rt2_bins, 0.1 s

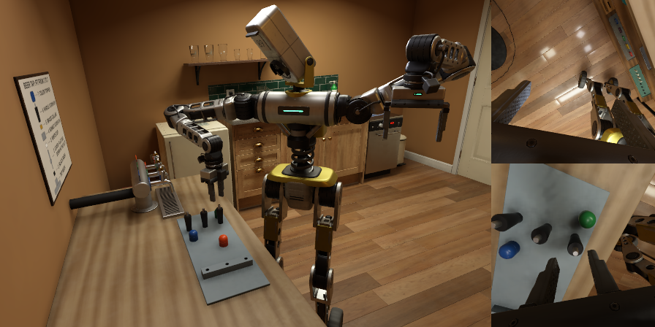R 278 -255 128, 0 0 -100, -98 19 0, 40. L 331 374 423, 0 0 -100, 0 -100 0, 110. Base. Camera 1198 307 641, -85 -40 -34, -41 91 -5

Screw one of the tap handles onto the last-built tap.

0 128 129 128 128 128 128 163 128 128 128 128 128 128 0 128 128 128
